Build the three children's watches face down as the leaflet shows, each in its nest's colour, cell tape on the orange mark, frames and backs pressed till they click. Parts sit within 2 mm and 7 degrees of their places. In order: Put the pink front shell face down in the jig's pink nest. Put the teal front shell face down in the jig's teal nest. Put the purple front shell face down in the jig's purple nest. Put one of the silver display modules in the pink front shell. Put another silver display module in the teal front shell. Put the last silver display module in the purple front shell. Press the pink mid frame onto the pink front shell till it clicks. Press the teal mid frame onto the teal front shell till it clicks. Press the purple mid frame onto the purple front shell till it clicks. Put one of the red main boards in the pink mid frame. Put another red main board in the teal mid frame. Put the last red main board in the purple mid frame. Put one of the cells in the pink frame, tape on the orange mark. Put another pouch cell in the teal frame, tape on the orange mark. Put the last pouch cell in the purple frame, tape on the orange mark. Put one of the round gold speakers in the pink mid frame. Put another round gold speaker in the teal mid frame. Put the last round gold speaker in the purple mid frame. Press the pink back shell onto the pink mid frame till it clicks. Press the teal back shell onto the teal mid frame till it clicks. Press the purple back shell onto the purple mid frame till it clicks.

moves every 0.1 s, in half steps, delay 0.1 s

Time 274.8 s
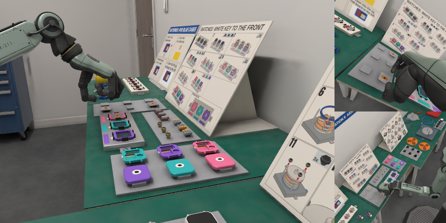C516 R450548462499600508598499522021t522529628i523584630m508553590r487548580e363513389

R501510507
R505520514501502501500
R505522514
R504520513
R503518509
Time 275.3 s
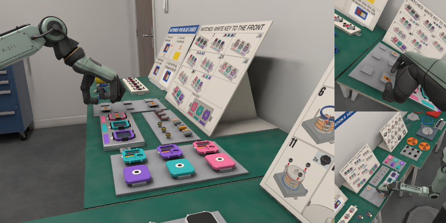C516 R451552465498600509598500521021t522529628i523584630m508553590r487548580e364513390

R501516501
R500510500
R500506500
R500504500
hold
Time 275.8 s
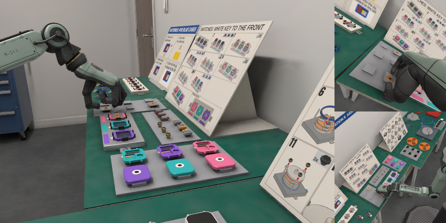C516 R451555466498600509598500521021t522529628i523584630m508553590r487548580e364513390

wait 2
Rt500503500i500497500
Rt500505500i500495500
hold
Ri500495500
Ri500495500
